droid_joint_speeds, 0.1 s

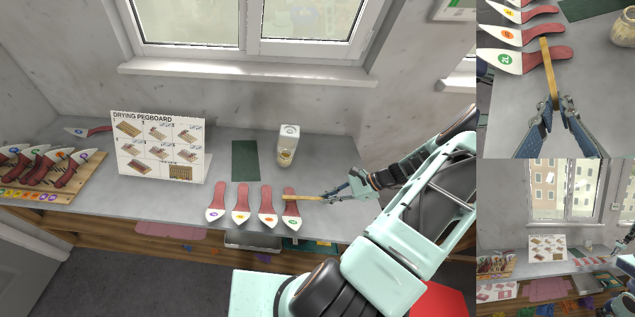R joints 44 59 4 92 31 58 21, 439 -175 47, 5 61 -79, 100 3 9, 13. Torso joints 409. Base. Head 6 49. Camera -2 143 762, 66 7 -75, 10 -99 0

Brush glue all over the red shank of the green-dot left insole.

[0.12, 0.17, -0.09, -0.41, -0.11, 0.29, -0.01, 0.93, 0.000, 0.000, 0.000, 0.00, 0.00, 0.00]
